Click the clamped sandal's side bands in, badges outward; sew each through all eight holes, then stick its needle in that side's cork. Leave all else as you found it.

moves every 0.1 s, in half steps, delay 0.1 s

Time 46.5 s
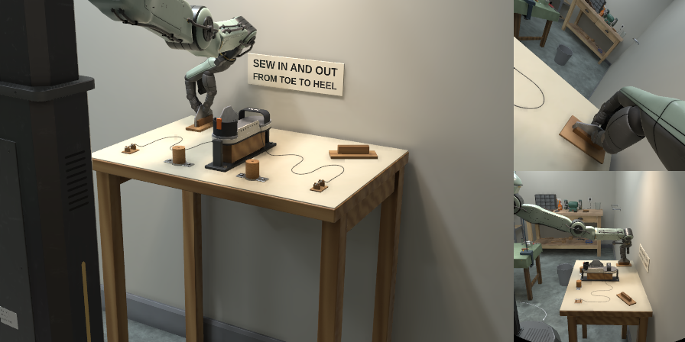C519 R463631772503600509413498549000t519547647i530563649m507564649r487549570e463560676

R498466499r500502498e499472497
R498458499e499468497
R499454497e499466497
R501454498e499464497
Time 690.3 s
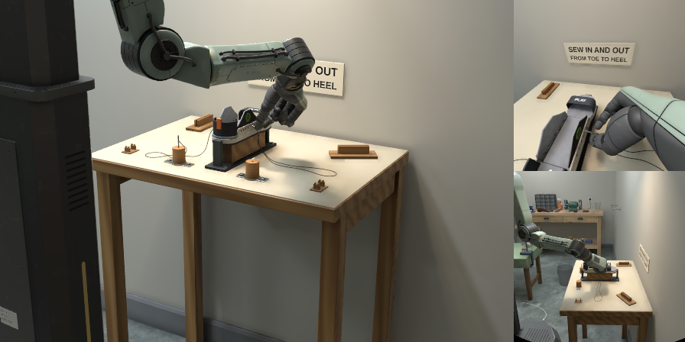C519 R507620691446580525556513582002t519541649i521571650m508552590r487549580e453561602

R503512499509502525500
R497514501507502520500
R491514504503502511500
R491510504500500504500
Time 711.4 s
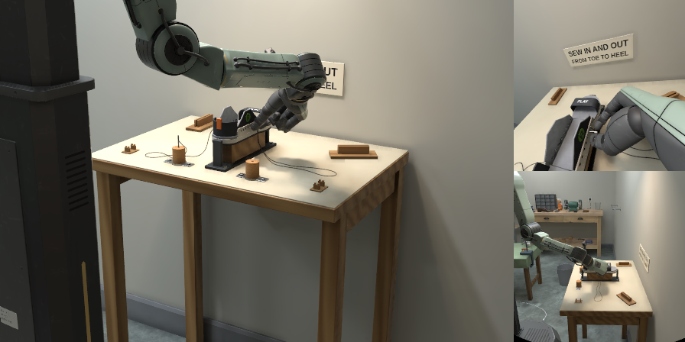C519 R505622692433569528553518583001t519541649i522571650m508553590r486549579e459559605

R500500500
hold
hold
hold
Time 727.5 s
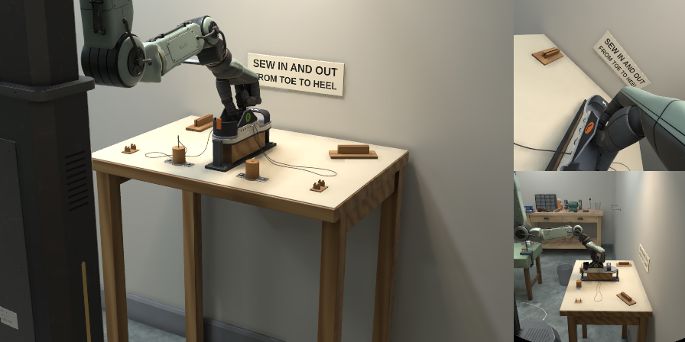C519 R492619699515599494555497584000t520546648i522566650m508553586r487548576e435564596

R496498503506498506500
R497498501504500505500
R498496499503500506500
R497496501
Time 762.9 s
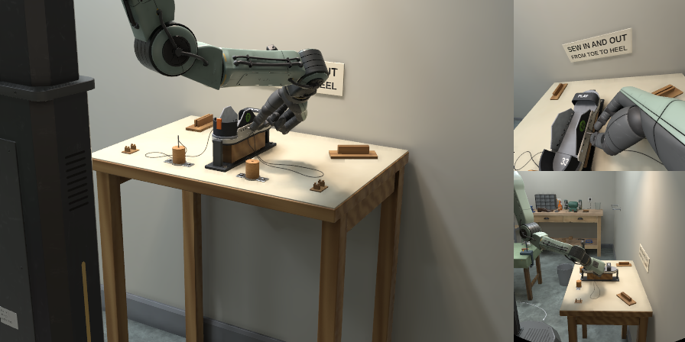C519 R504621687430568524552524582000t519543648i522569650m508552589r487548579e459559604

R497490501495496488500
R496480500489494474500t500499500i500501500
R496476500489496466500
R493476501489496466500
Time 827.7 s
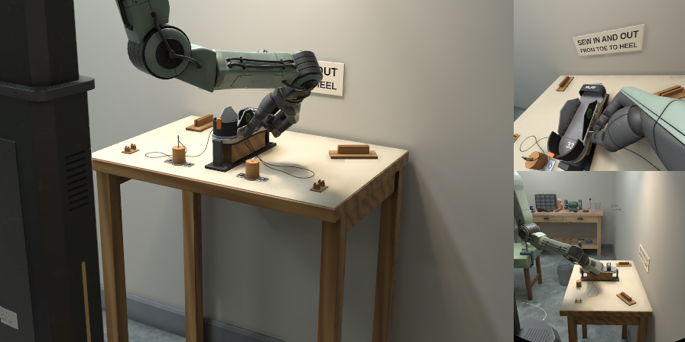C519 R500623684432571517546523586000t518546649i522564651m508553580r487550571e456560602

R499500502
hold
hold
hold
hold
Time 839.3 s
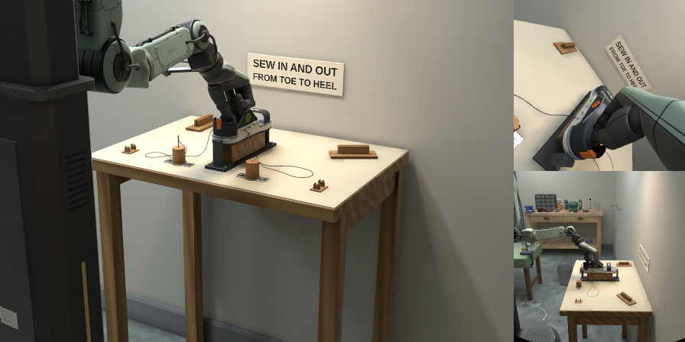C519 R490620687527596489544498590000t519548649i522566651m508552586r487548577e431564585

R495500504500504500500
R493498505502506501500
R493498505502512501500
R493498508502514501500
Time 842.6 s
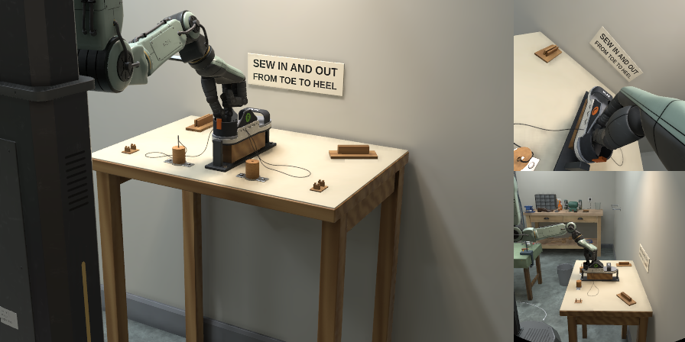C519 R483617688513599491565498576000t519548649i522566651m508552586r487548577e431564587

hold
hold
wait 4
R503500499498500499500t501503499i500496499
R503502499496500495500
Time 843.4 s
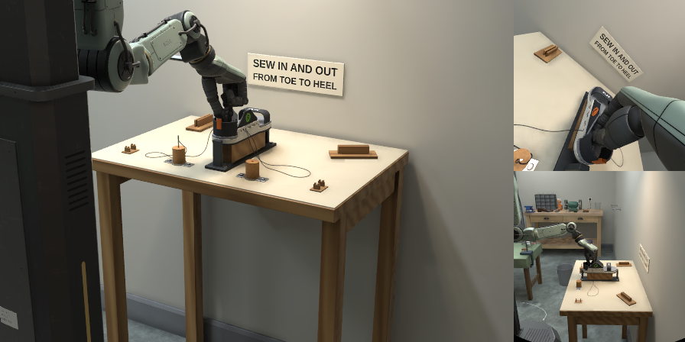C519 R484617689513599491565498576000t519548649i522566651m508552586r487548577e431564587

R503502499496500495500
R501502498497500496500
hold
R500500500498500499500
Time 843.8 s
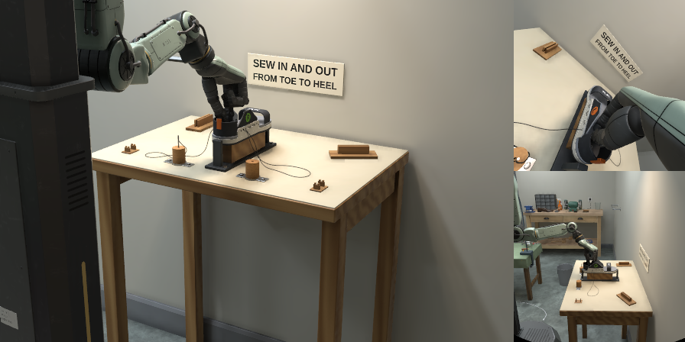C519 R484617689516598489565498576000t519548649i522566651m508552586r487548577e432564588

hold
hold
hold
hold
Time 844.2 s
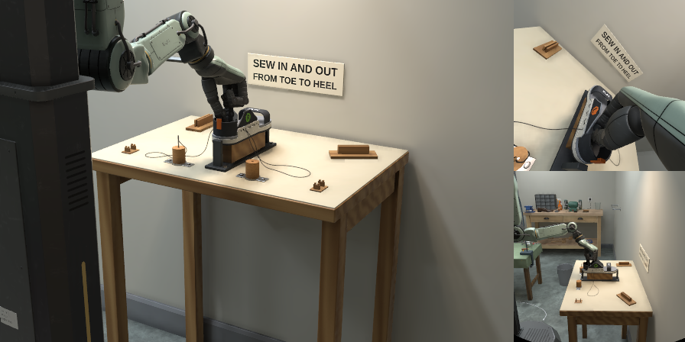C519 R484617689516598488565499576000t519548649i522566651m508552586r487548577e432564588

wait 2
R500502500497500496500
R500504500495500493500
R500506500493500492500
R500504500493500492500
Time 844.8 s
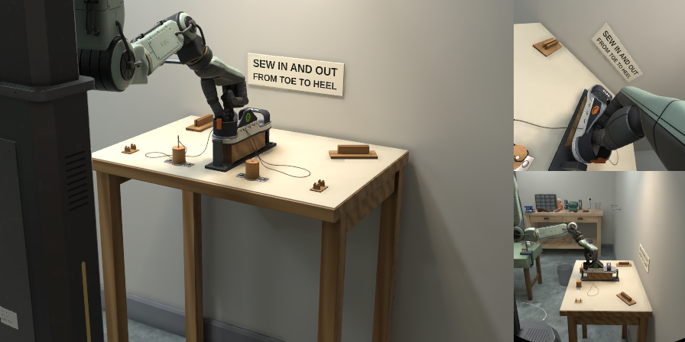C519 R485618688519597486565498576000t519548649i522566651m508552586r487548577e432564588

R502504501494500494500
R502504501494500494500
R501504498494498494500
R502504496496498495500
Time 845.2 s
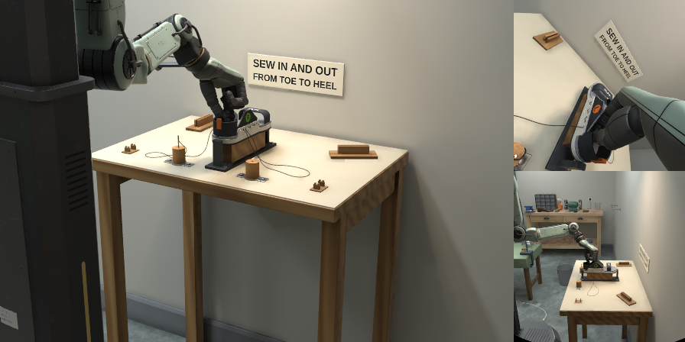C519 R485619688524595481565499576000t519548649i522566651m508552586r487548577e432564590

hold
hold
hold
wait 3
R505502496498496499500
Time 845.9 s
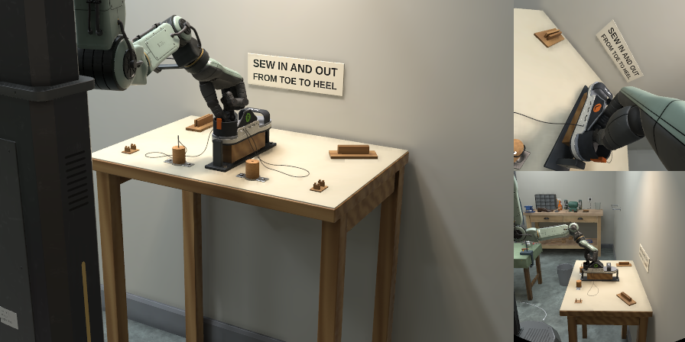C519 R485619688526594480564499577000t519548649i522566651m508552586r487548577e432564590

R508504493496492495500
R510504494494488494500
R507502495492488493500
R506502494493490492500
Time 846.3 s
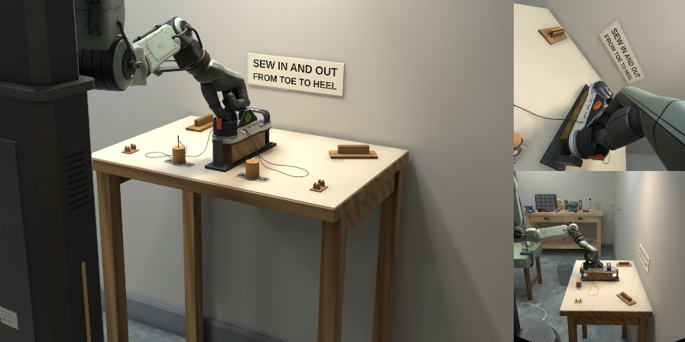C519 R487620687530593479559499580000t519548649i522566651m508552586r487548577e432564589

R505502496495492493500
R505502496497494496500
hold
hold
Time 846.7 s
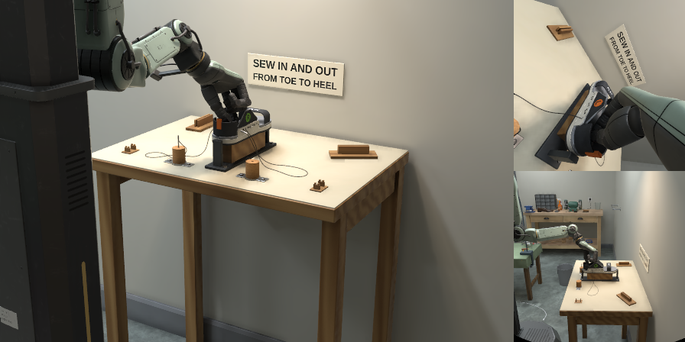C519 R488620686536591477554500584000t520548649i522565651m508552586r487548577e432564588

hold
R503500499
hold
hold
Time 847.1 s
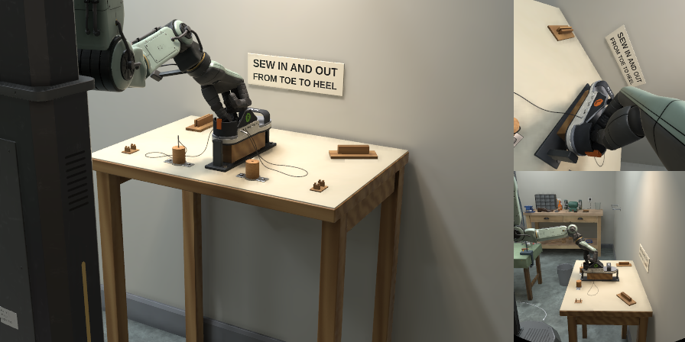C519 R488620686536591477554500584000t520548649i522565651m508552586r487548577e432564588

hold
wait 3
Rt500503499i500498499
R500500500t500501500i500499500
Rt500499500i500501500
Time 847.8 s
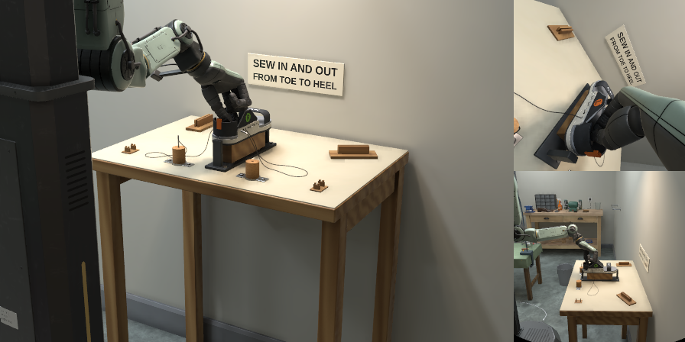C519 R489620686536591477554500584000t520547649i522566651m508552586r487548577e432564588

hold
Rt500499500i500501500
Rt500499500i499506501
Rt500498499i499508500
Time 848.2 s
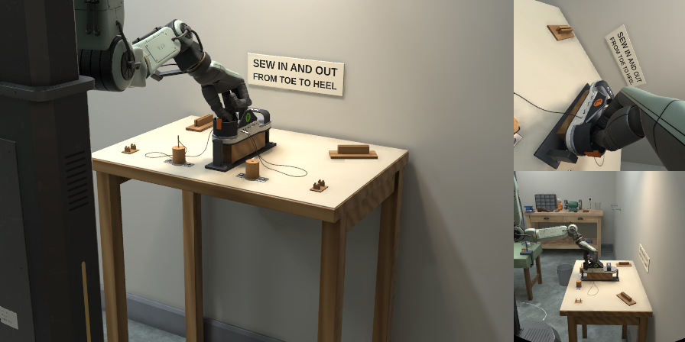C519 R489620686536591477554500584000t520545650i522564651m508552586r487548577e432564588

Rt500496499i498513500
Rt500497500i499510500
Rt500499500i500502499m500500501r500500501
Rt500501500i501496499m500500502r500500502
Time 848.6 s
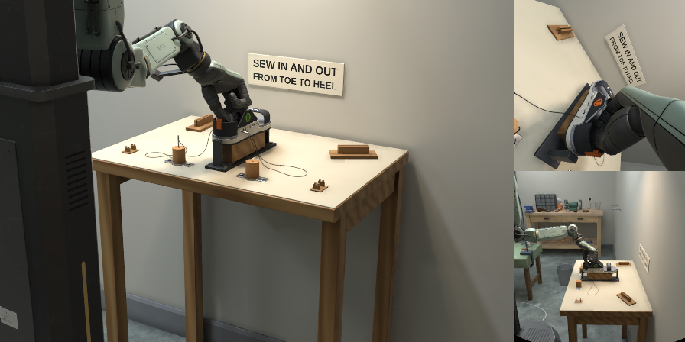C519 R489620686536591477554500584002t520542649i521575651m508552586r487548577e432564588

hold
Ri500497500m500500502
Rr500500501
hold
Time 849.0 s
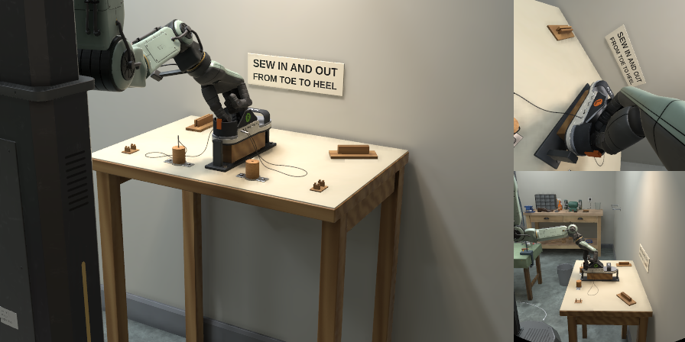C519 R489620686536591477554500584000t520543649i522570650m508552589r487548579e432564588

R500496500i500499500
R494480503
R489460508
R490438506
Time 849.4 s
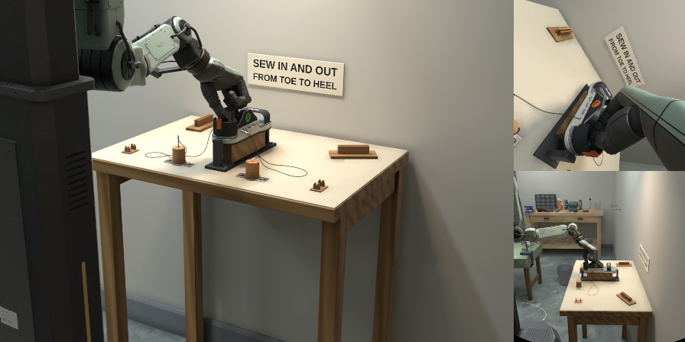C519 R488618686536591477554500584000t520543649i521569650m508552589r487548580e432564588

R499430502503500504500m500500501
R527450485508500511500
R552480467513500518500t500499500i500502500
R551506466517500523500t500498500i500503500
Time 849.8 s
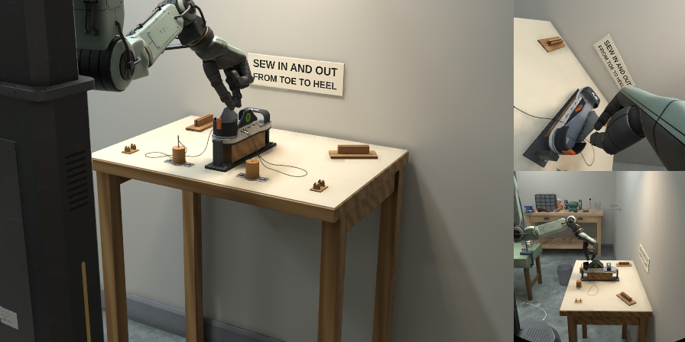C519 R489605686532592480554499584000t520543649i522569650m508552590r487548580e432564588

R537522475520502525500
R528530481522502526500
R523532483523500524500
R520530484521500523500
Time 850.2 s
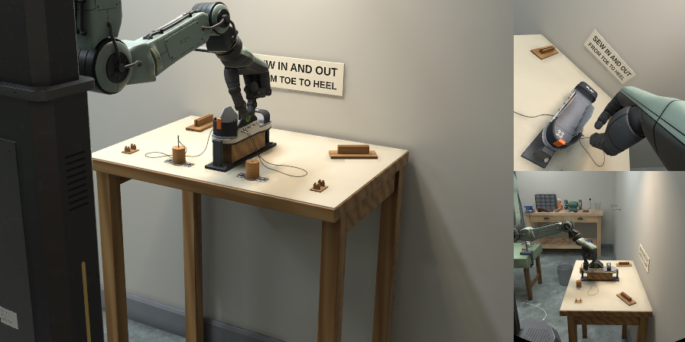C519 R498610680511599496555497584002t520541649i522572650m508552590r487548580e430564585

R519528486518502521500
R513516493511502513500
hold
hold
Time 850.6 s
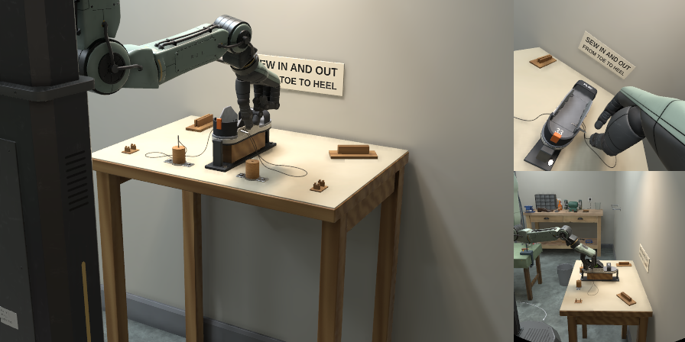C519 R501615678498600507556495583002t520541649i522572650m508552590r487548580e429564585

hold
hold
hold
hold
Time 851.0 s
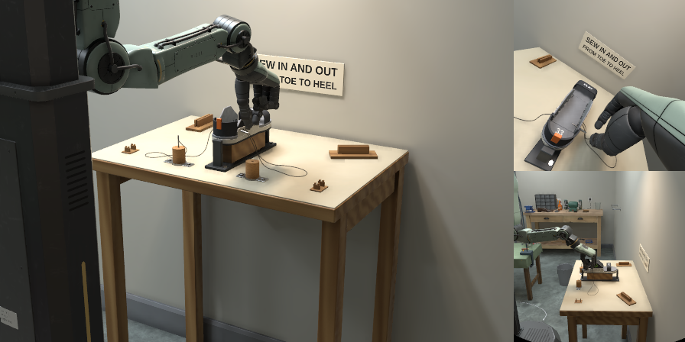C519 R500615678498600507556495583002t520541649i522572650m508552590r487548580e429564585

R500504500505500512500
R502506501508502523500
R504508500510502528500
R504508500510502528500
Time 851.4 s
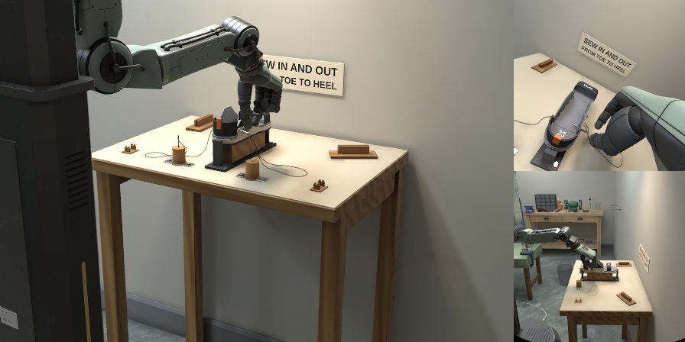C519 R500616679487599511557498582002t520541649i522572650m508552590r487548580e430564586

R504508500510502528500
R502508501510502528500
R502508501510502528500
R502510501508502527500
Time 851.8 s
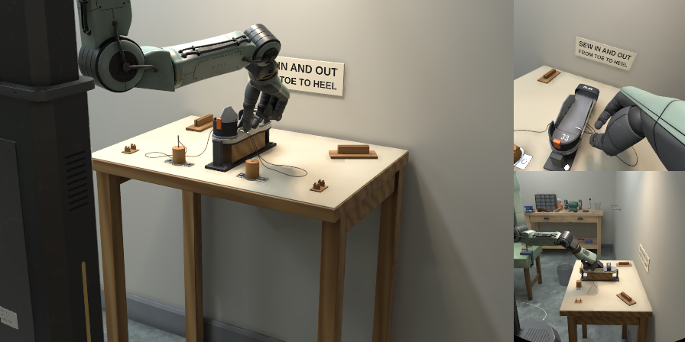C519 R500617679469593517557504582002t520541649i522572650m508552590r487548580e435564590

R504510502508502527500
R503510499510502528500
R503510499510502528500
R502510501508502527500
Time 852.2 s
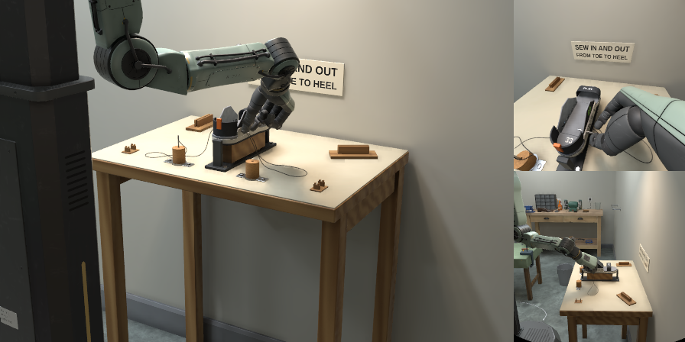C519 R499619679447581525557512581002t520541649i522572650m508552590r487548580e441564594

R501510503508502527500
R501510503509502525500
R495514502507502520500
R491514504505500512500
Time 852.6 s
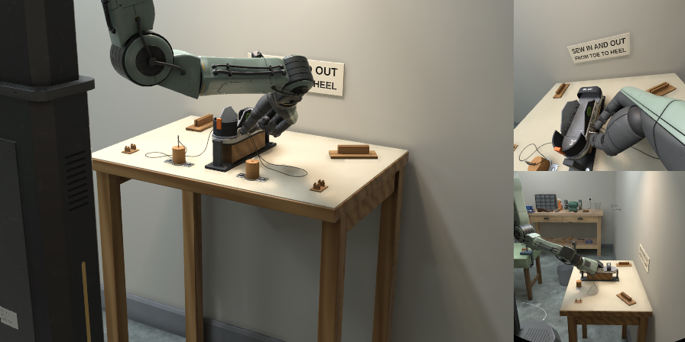C519 R499621680433568530555518582002t520541649i522572650m508552590r487548580e448563596

R491510504502500505500
hold
hold
hold
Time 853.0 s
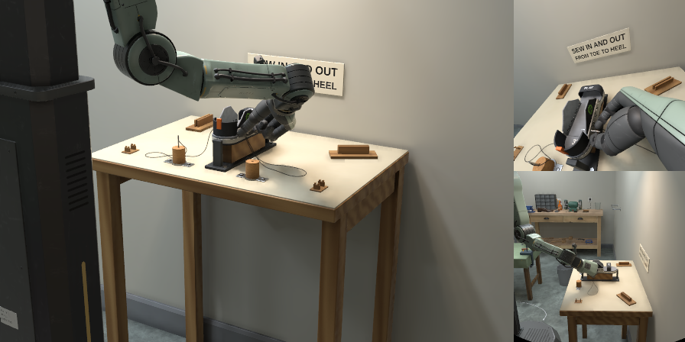C519 R497623681430564531554519582002t520541649i522572650m508552590r487548580e450562597

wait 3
Rt500504500i500496500
Rt500506500i500495500
Ri501495500
Rt500505500i501494500
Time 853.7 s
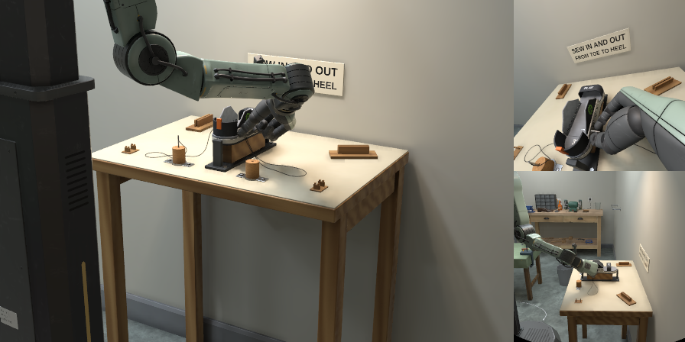C519 R497623681430565531554519582000t520542649i521570650m508552590r487548580e450562597

Rt500500499i501495500
Ri501494499
Rt500504499i500497499
Rt500509498i500494498m500500497r500500498
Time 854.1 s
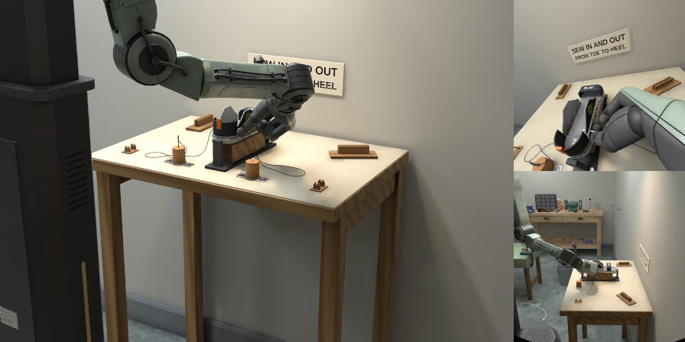C519 R497623681430565531554519582000t520544649i522564651m508552590r487548580e450562597

Rm500499496r500500496
hold
Rt501506498i501495498m500500496r500500496
Rt501505499r500501497
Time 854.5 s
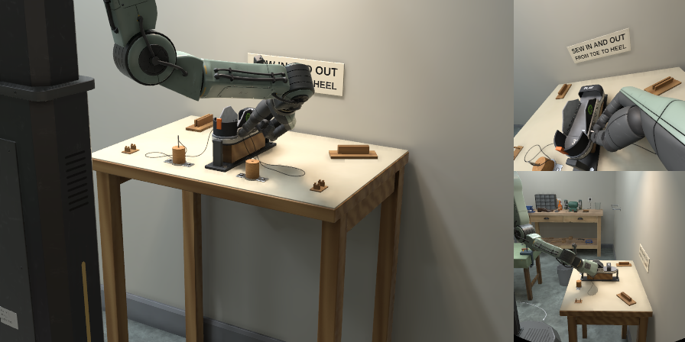C519 R497623681430565531554519582000t519546649i522564651m508552586r487548576e450562597

Rm500501497
hold
R500502500
R502504501
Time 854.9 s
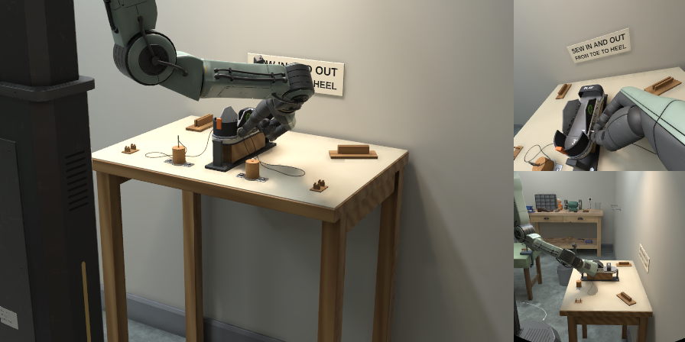C519 R497623681430565531554519582000t519546649i522565650m508552583r487549573e450562597

hold
hold
hold
hold
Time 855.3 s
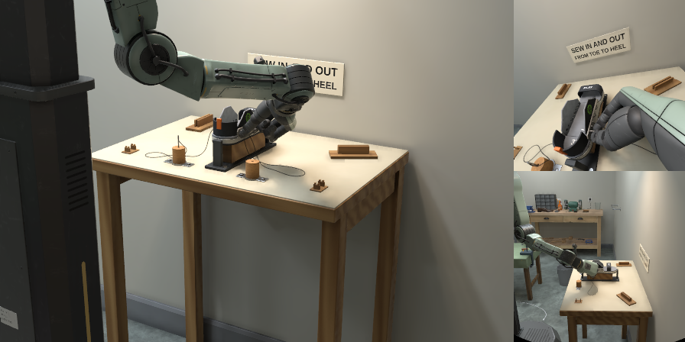C519 R498623681430564531554519582000t519546649i522565650m508553583r487549573e450562597

hold
hold
R508500493
R517502489
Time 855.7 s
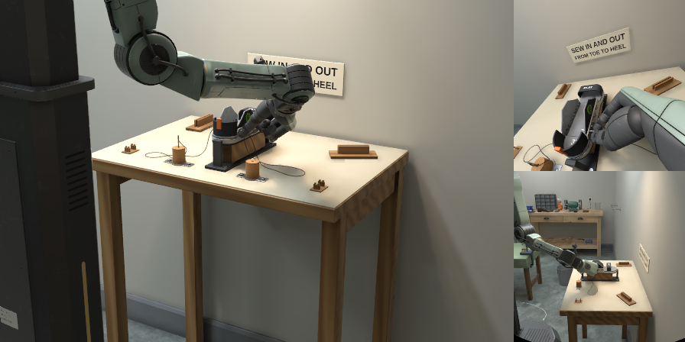C519 R498623681430565531554519582000t519546649i522565650m508553583r487549573e450562597

R526502487
R528500481498500499500
R530482466494504490500
R530464455491506484500
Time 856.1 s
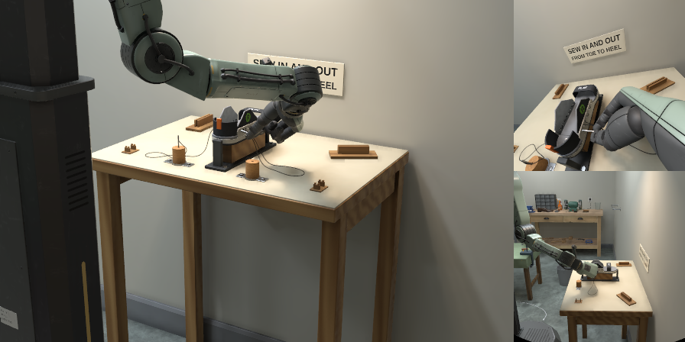C519 R503623678430565531554519582000t520546649i522564650m508553583r487549573e453562598

R526456453489506483500
R520460459490506485500
R511478476493502492500
hold
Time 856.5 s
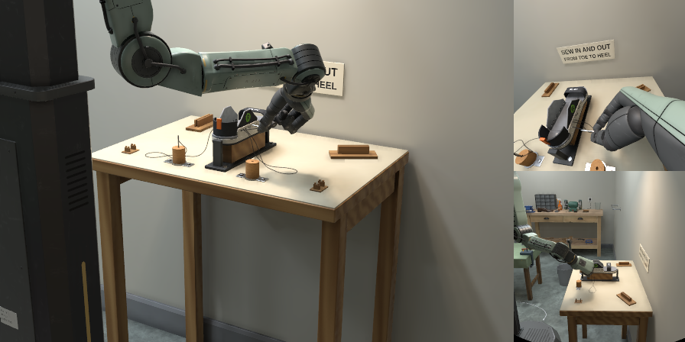C519 R509615668441575530561518577000t520546649i522564650m508553583r487549573e448563594

R502500501
hold
hold
hold
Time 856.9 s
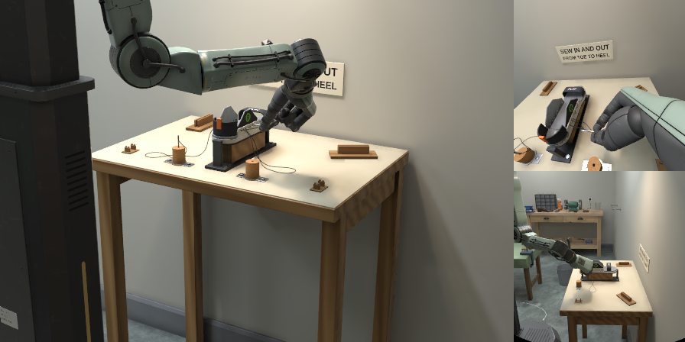C519 R510615667441576528561518577000t520546649i522564650m508553583r487549573e448563594

hold
hold
hold
R519490483497502494500
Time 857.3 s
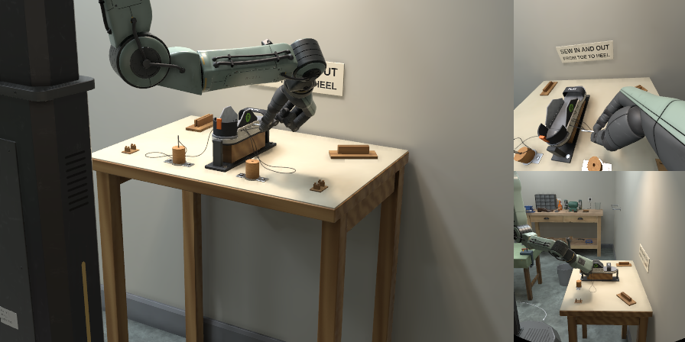C519 R510615667441576528561518578000t520546649i522564650m508553583r487549573e448563594

R539478462492506489500
R555472446492506486500
R562468438491506484500
R568466435490504485500
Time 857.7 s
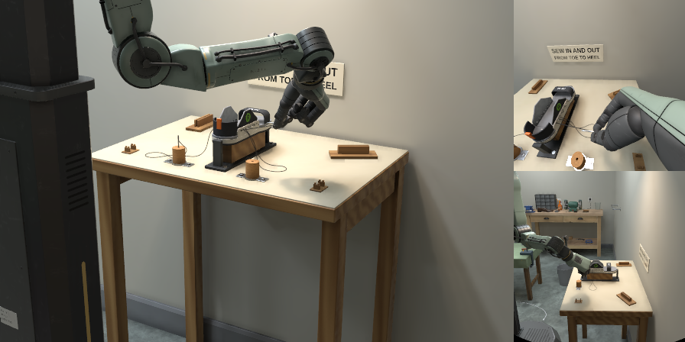C519 R519610658450582527565516574000t520546649i522564650m508553583r487549573e449563593

R566468434492502489500
R567468432495502493500m500500499
R569468433494502494500t501506498r500500499
R569466433494502494500t500506498
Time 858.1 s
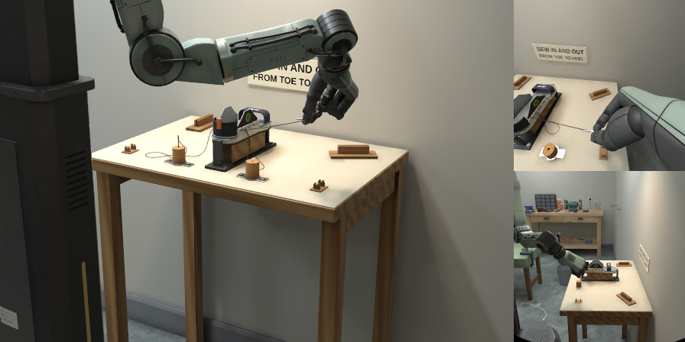C519 R535603643457587524568514572000t520546649i522564650m508553582r487549573e456561592

R569468433496502495500t500505499
R567468432496502495500
R569468433496502495500
R569468433496502495500t501505498
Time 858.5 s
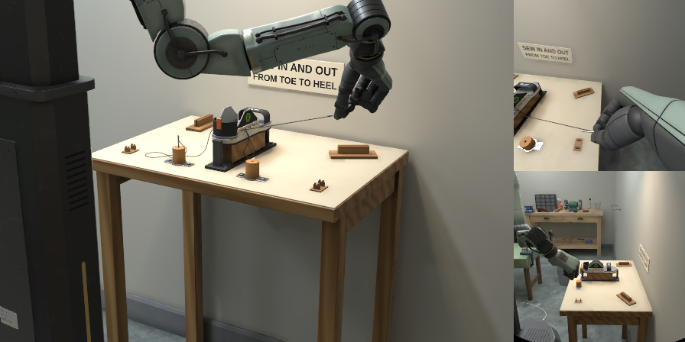C519 R550596628461589522570513570000t519546649i522564650m508553582r487549572e469557589

R567468432497500494500
R567466432497500494500
R565468435496502495500
R554474448
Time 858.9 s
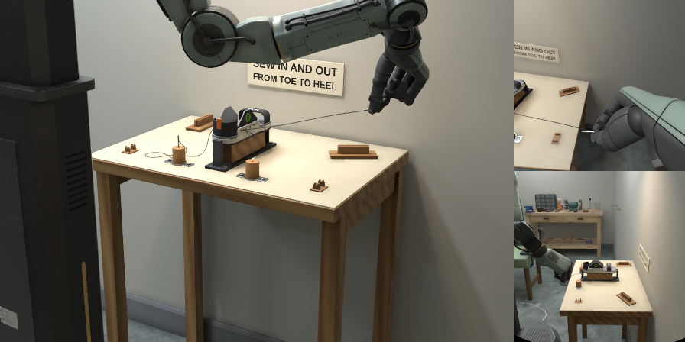C519 R566589614464591521571512569000t519546649i522564650m508553582r487549572e482551584

R539482462t501506499
R529486472t501507498i501494498
R520490481t501506499i501495499m500500499
R510494490
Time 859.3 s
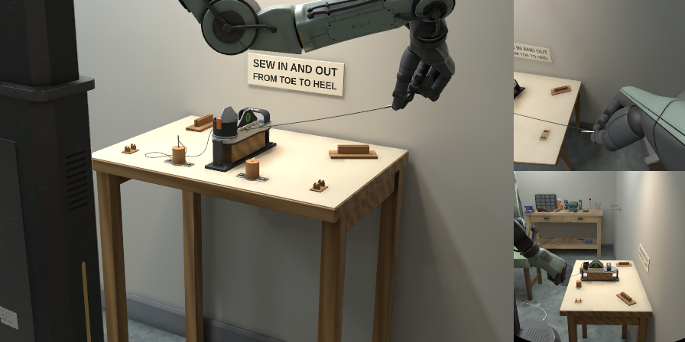C519 R575585605465591520571512569000t519547649i522564650m508553582r487549572e492545580

Rm500501500
Rm500500501
hold
hold
hold
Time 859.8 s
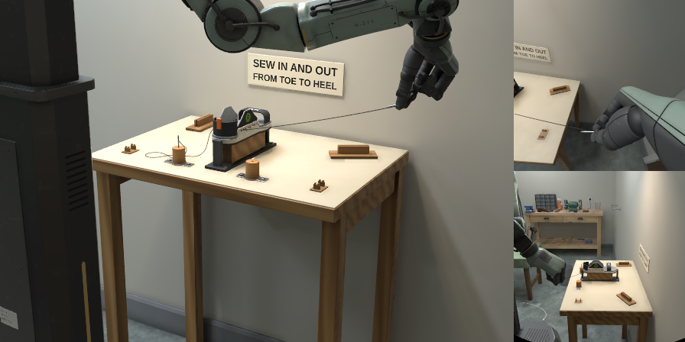C519 R575585605465592520571512569000t519546649i523564651m508553582r487549572e493544579

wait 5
R502498496
R506496494
R506496494
R506498494
hold
